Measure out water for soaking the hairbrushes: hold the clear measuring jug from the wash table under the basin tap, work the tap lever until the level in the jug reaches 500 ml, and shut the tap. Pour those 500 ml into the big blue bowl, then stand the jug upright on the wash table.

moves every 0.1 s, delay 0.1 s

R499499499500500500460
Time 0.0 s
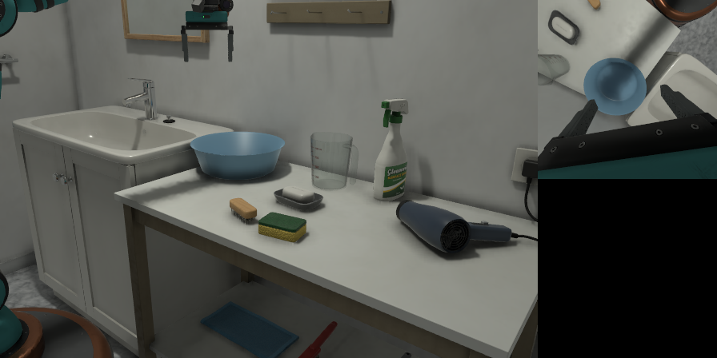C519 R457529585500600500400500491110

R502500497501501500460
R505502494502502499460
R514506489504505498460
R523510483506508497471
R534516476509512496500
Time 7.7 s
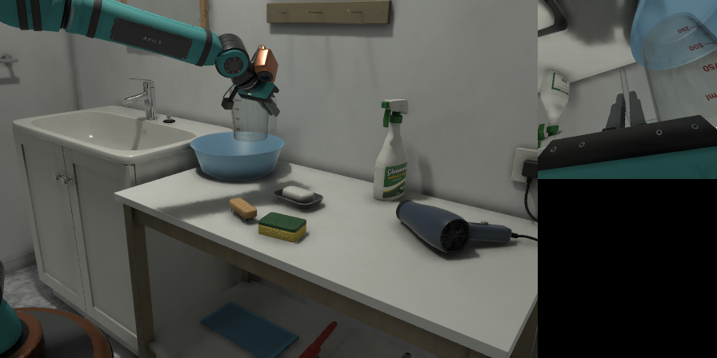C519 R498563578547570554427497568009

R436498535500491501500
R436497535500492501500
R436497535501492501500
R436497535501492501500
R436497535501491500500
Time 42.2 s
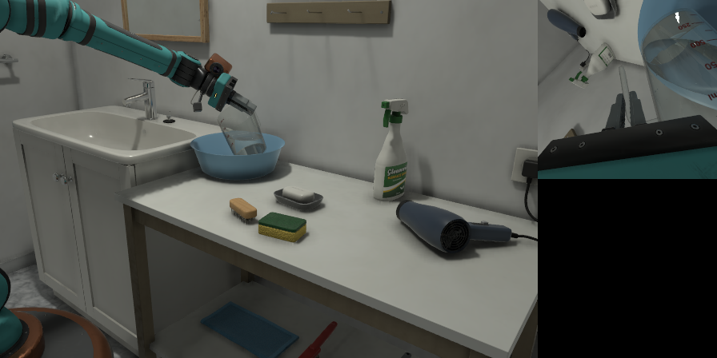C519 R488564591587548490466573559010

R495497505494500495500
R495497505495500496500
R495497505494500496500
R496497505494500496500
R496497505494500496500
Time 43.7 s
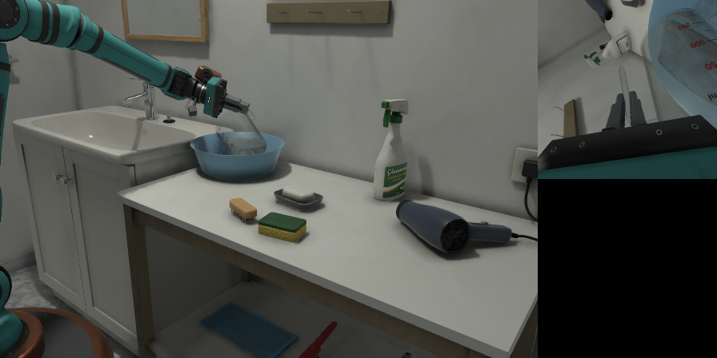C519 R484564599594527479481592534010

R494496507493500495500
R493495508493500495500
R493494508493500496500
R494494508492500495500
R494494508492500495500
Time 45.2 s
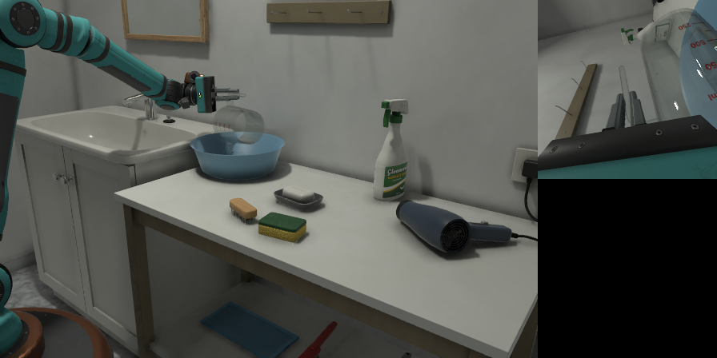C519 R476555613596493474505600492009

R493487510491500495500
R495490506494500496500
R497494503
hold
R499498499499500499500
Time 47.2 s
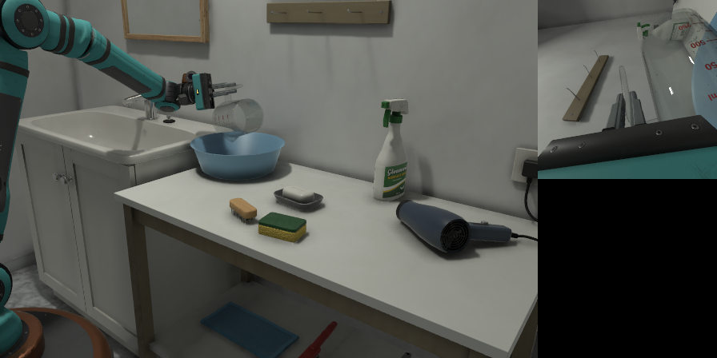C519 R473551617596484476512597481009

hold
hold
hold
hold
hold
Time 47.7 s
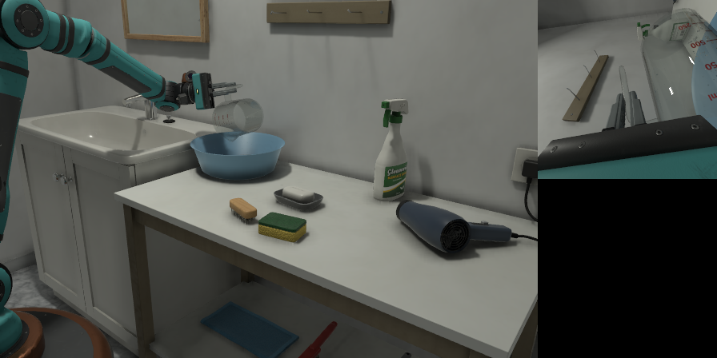C519 R473551617596484476511597481009

hold
hold
hold
hold
hold
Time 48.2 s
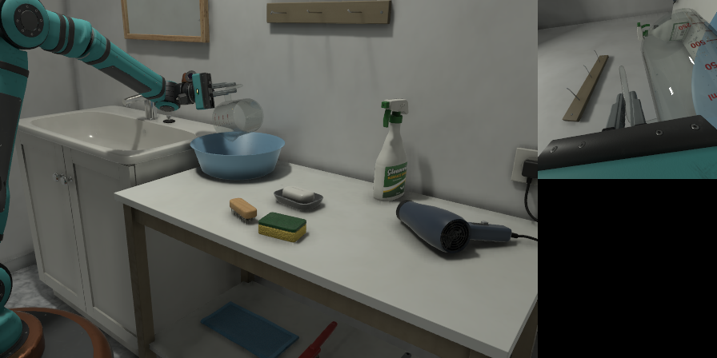C519 R473551617596484476511597481009

hold
hold
hold
hold
hold
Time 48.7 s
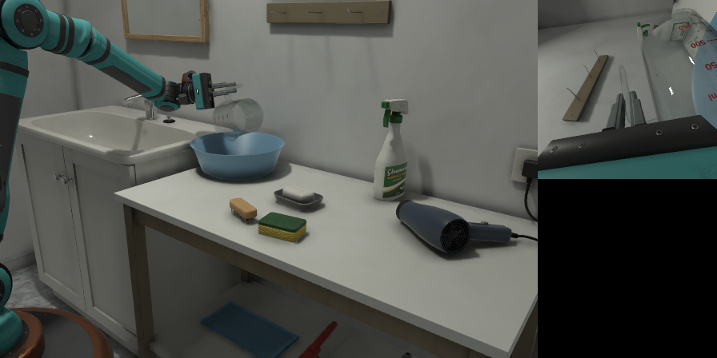C519 R473551617596484476511597481009

hold
hold
hold
hold
hold
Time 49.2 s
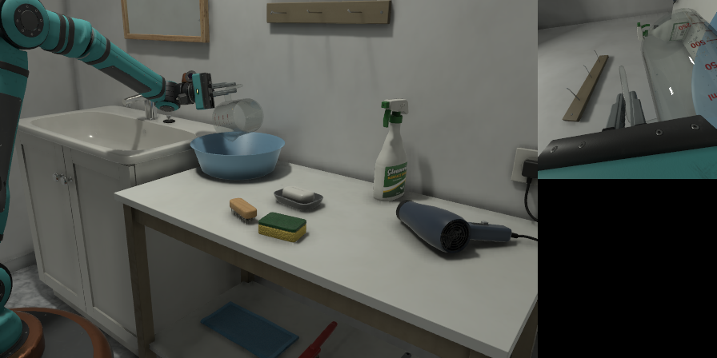C519 R473551617596484476511597481009

hold
hold
hold
hold
hold
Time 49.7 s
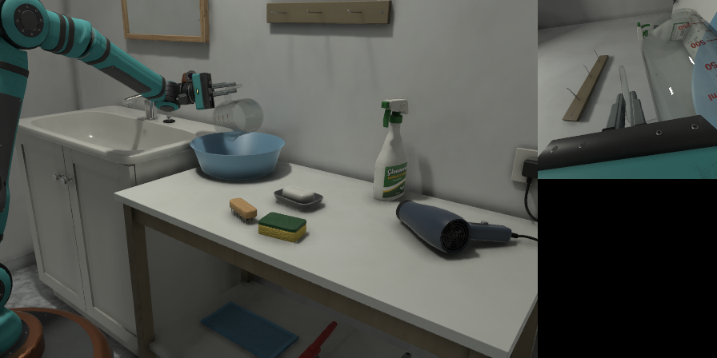C519 R473551617596484476511597481009

hold
hold
hold
hold
hold
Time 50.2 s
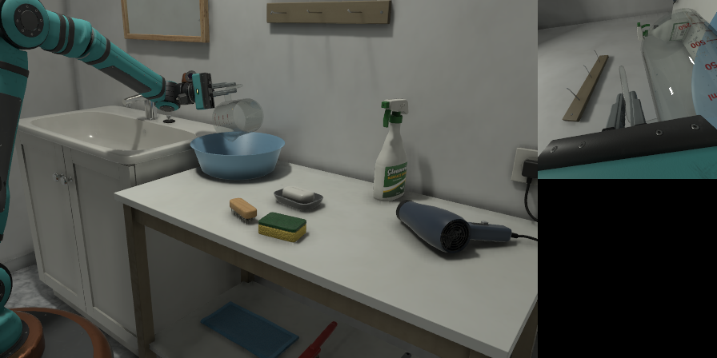C519 R473551617596484476511597481009

hold
hold
hold
hold
hold
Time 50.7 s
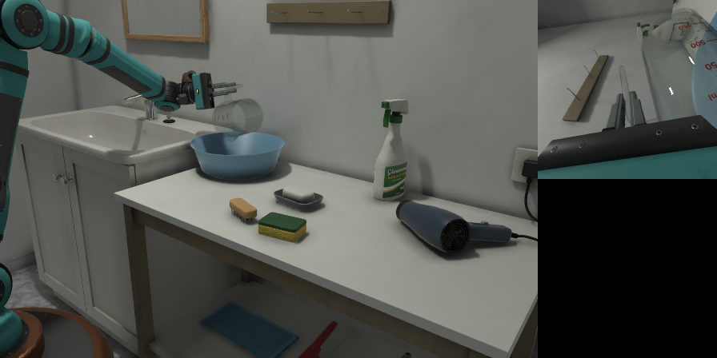C519 R473551617596484476511597481009

hold
hold
R501499495502500501500
R504499490505500503500
R510500481511500506500
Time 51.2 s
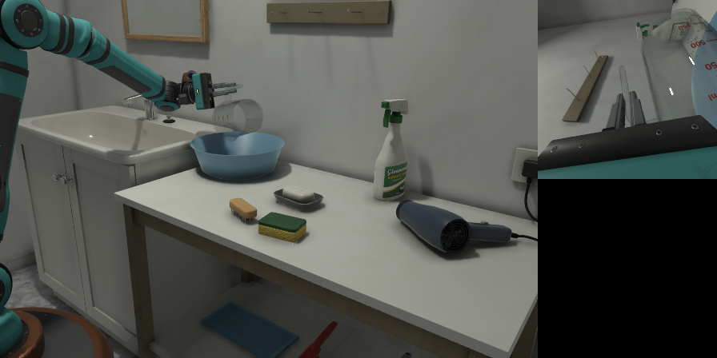C519 R474551615596486475510598483009

R515500472516500509500
R519500464522500513500
R522499458526500515500
R524495454528500516500
R525491454529499517500
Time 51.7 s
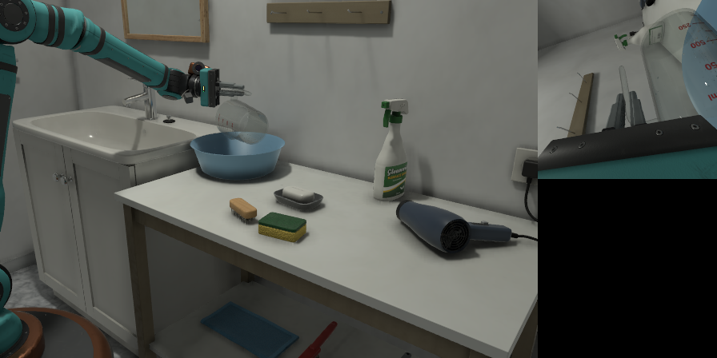C519 R482551601596511475492599514009

R524487455529499517500
R524484456529500517500
R525483458529500516500
R527484459528500516500
R532490462528501515500
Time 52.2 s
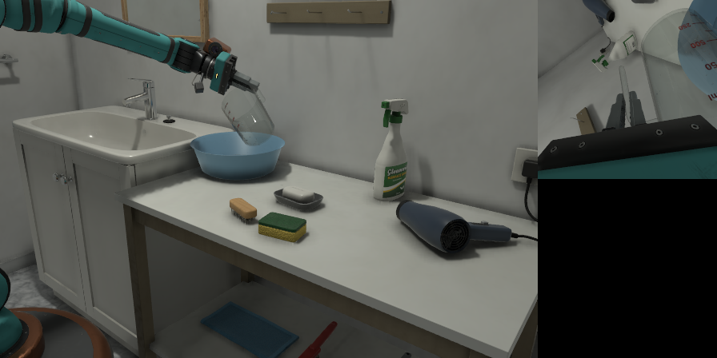C519 R494546583589543487469579553009

R538497465527502514500
R545506470526503513500
R550512473524504512500
R554516474524505512500
R555519475524505512500
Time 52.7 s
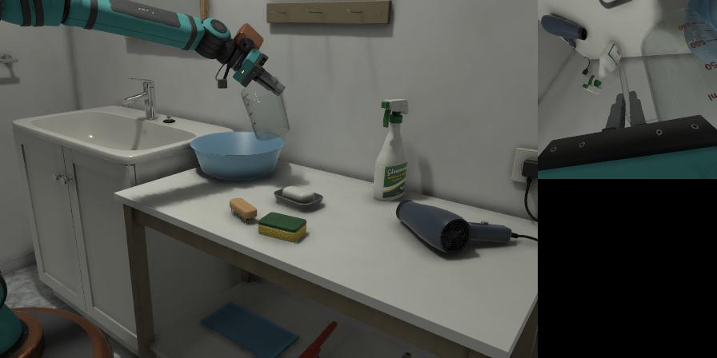C519 R513550570578562503460547579009

R554521475523505511500
R551525476521505510500
R546529476519505508500
R541535477517504507500
R535541477515504506500
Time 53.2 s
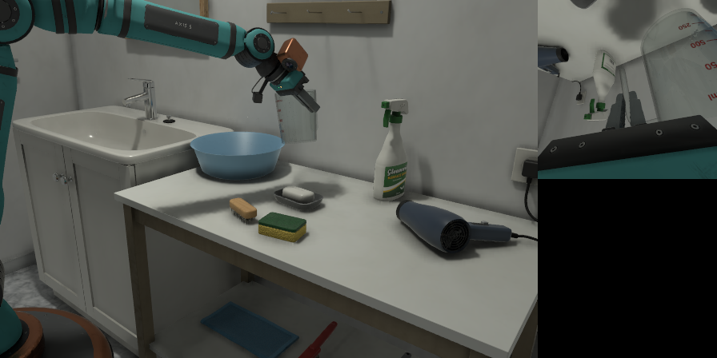C519 R534561560569570519461514591009

R531547477512503505500
R527551477510503504500
R524553478508503503500
R519551481506503502500
R515547485504502502500
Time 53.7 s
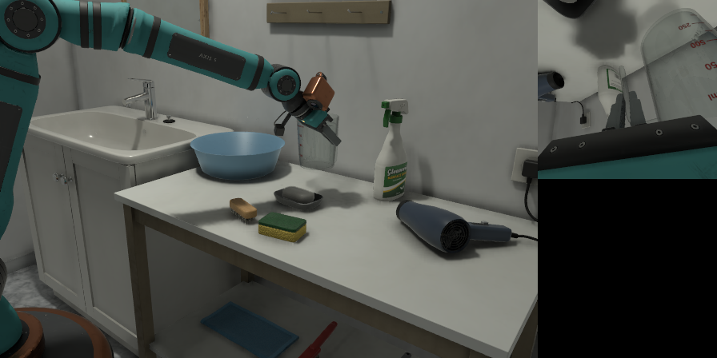C519 R547583551566570526465499594009

R509535491
R504523496
R500512498
R499505499
R499502499
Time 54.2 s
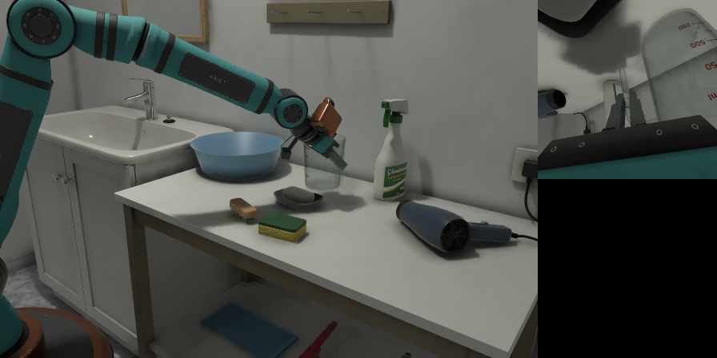C519 R549594549566571526466497594009

R500501499500500500521
hold
hold
R499498499500500500500
hold
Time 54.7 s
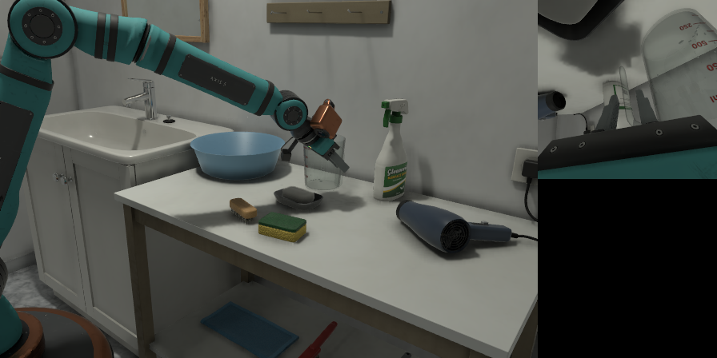C519 R549595550566571527466497594030

hold
hold
R499499499
hold
hold
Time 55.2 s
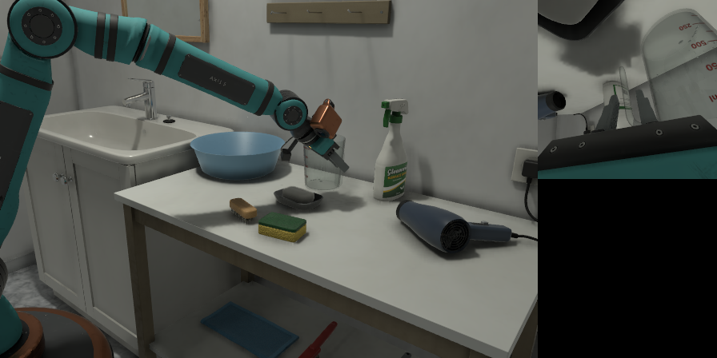C519 R549595549566571527466496594030

hold
hold
hold
hold
hold
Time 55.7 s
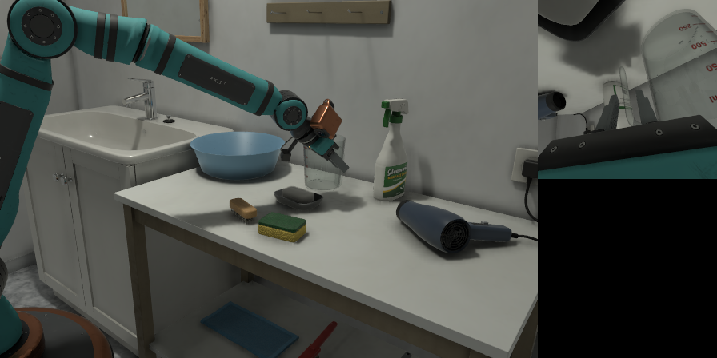C519 R549595549566571527466496594030

R496497498
R492496496
R484493493
R477490491
R470480488
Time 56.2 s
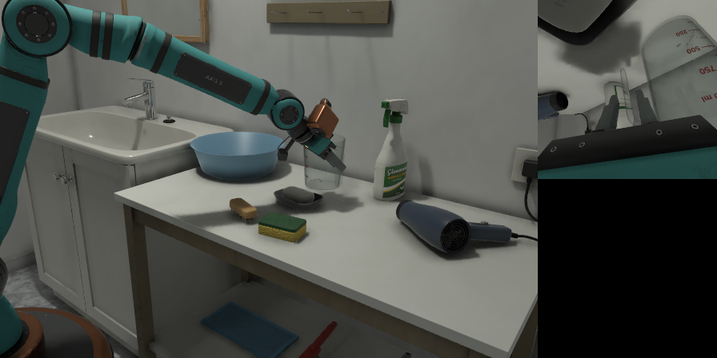C519 R545593548566571527466497594030

R467471487
R466457487
R467448487
R468443487
R469442487500500500540
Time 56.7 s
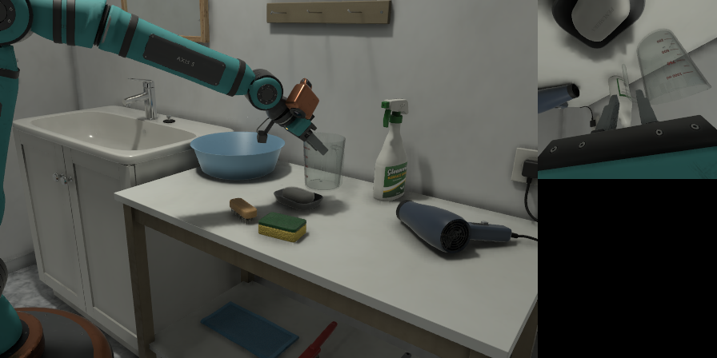C519 R531576543566570527466497594030

R471446489500500500540
R474452490500500500540
R481464493500500500540
R487475495500500500540
R493486497
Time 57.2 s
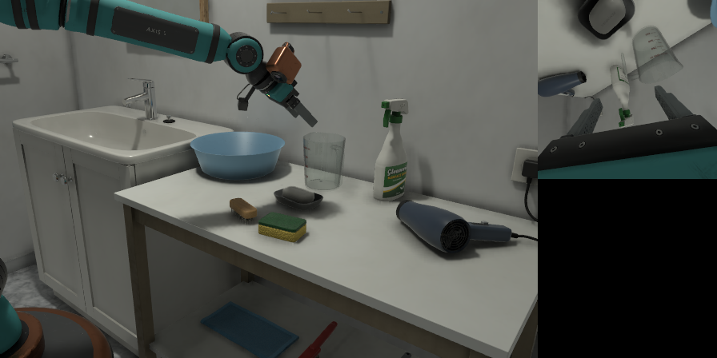C519 R522558539566570527466497594110

hold
hold
hold
hold
hold
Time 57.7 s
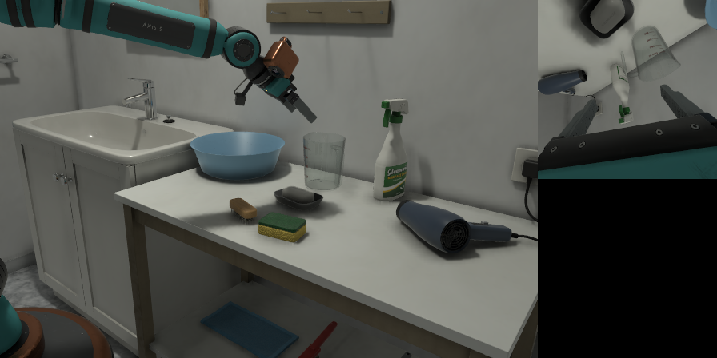C519 R521557539566570527466497594110

hold
hold
hold
hold
hold
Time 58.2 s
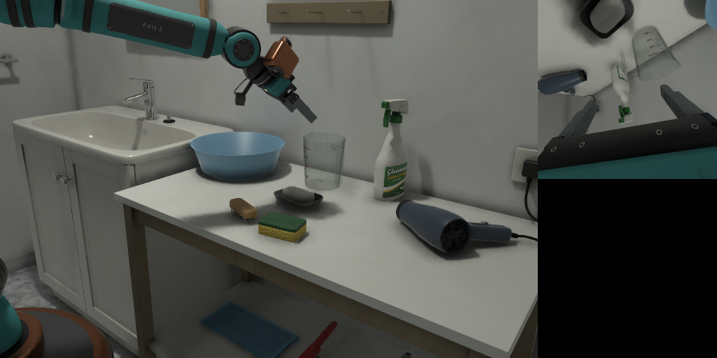C519 R521557539566570527466497594110

hold
hold
hold
hold
hold
